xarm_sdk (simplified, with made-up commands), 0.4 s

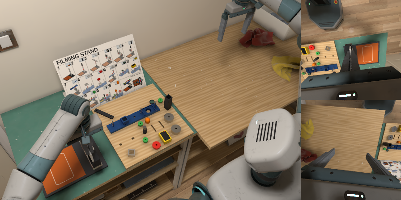R 682 -399 348, 0 0 -100, 0 100 0, 128. L 466 394 211, 0 0 -100, -9 100 0, 5. Camera -92 431 1123, 57 -30 -76, -44 -90 2
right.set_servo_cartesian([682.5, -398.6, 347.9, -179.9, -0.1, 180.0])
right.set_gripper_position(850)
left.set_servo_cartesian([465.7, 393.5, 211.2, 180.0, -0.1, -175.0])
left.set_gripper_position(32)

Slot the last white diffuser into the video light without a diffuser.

right.set_servo_cartesian([682.2, -398.6, 348.0, -179.9, -0.1, 180.1])
left.set_servo_cartesian([465.7, 394.0, 182.2, 180.0, -0.1, -175.1])
left.set_gripper_position(0)
